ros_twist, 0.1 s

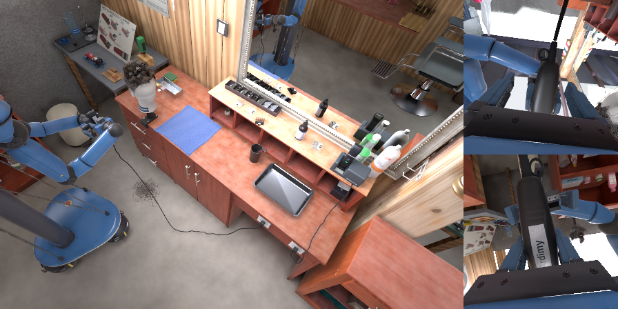R 447 -118 965, 17 91 -39, -98 18 1, 51. L 436 -113 908, -20 -92 33, 98 -20 5, 94. Base. Camera -101 -1161 2095, 53 19 -83, 44 -90 7

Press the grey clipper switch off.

right_twist: {linear: {x: 0.000, y: 0.000, z: 0.000}, angular: {x: 0.00, y: 0.00, z: 0.00}}
right_gripper: {position: 0.042}
left_twist: {linear: {x: -0.043, y: -0.050, z: 0.021}, angular: {x: 0.00, y: 0.00, z: 0.00}}
left_gripper: {position: 0.094}
cmd_vel: {linear: {x: 0.000, y: 0.000}, angular: {z: 0.00}}
